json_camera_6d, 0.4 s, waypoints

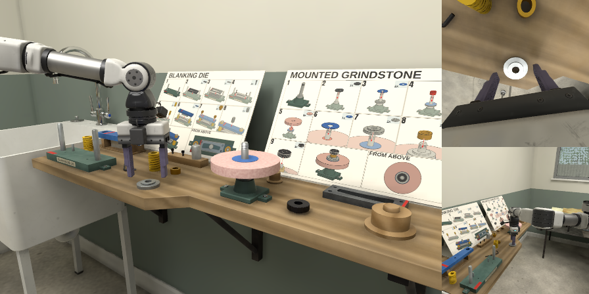R -177 59 794, 3 97 24, 99 0 -14, 72. Base. Camera 277, -2 -97 -23
{"arm": {"position": [-0.177, 0.059, 0.794], "rotation": [0.133, -0.244, 0.961, 0.991, 0.003, -0.136], "gripper": 0.072}, "base": [0.000, 0.000, 0.000]}

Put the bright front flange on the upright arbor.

{"arm": {"position": [-0.176, 0.081, 0.799], "rotation": [0.133, -0.238, 0.962, 0.990, -0.002, -0.138], "gripper": 0.072}, "base": [0.000, 0.000, 0.000]}
